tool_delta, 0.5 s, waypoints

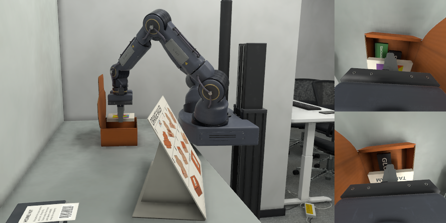R -232 307 1543, 0 100 1, 100 0 9, 0. L -216 307 1395, 0 100 -2, -99 0 -11, 0. Base. Camera 422, 0 19 98, 100 -1 0

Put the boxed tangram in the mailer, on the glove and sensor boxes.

R496495526500499500501 L495504526500498500500
